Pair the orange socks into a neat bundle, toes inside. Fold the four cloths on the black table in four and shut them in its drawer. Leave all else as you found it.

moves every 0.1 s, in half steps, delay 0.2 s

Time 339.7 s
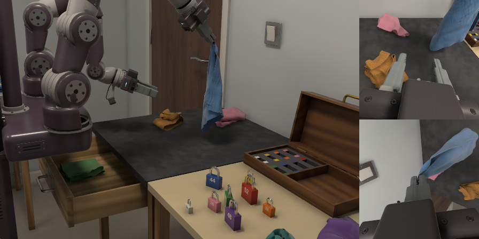C518 R527542600558575531438565457003e442488537 L480594624592538510511500401046e415504615

hold
hold
hold
hold
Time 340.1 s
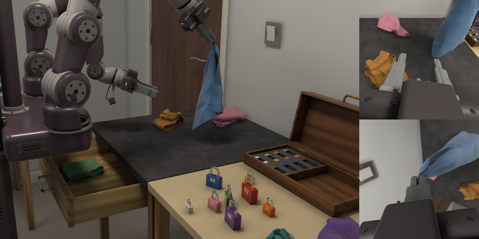C518 R527542600558575531438565457003e442488537 L480594624592537510511500401046e415504615

hold
hold
hold
hold
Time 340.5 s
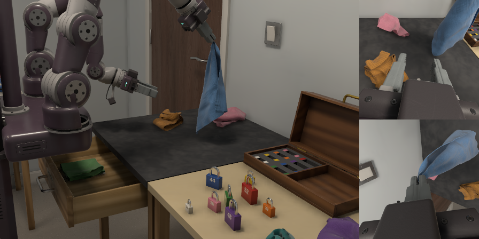C518 R527542600558575531438565457003e442488537 L480594624592538510511500401046e415504615

hold
hold
hold
hold
